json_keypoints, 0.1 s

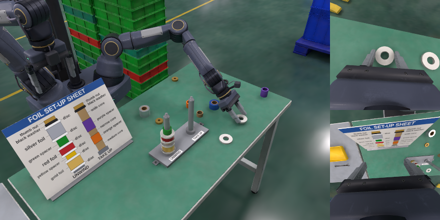R 372 -245 1215, 0 0 -100, 0 100 0, 110. L 710 398 825, 70 9 -71, 13 -99 0, 55. Base. Camera 1154 -540 1699, -55 54 -64, 73 68 -4
{"right": {"points": [372.0, -244.9, 1334.7, 371.7, -309.9, 1214.7, 372.0, -179.9, 1214.7]}, "left": {"points": [625.6, 387.2, 910.4, 714.6, 361.1, 825.5, 704.6, 435.5, 825.3]}, "base": [0.0, 0.0, 0.000]}

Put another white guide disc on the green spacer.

{"right": {"points": [371.6, -245.1, 1334.8, 371.5, -310.0, 1214.7, 371.8, -180.0, 1214.8]}, "left": {"points": [622.3, 367.0, 946.1, 710.8, 343.5, 861.1, 701.8, 412.0, 861.0]}, "base": [0.1, 0.0, 0.000]}
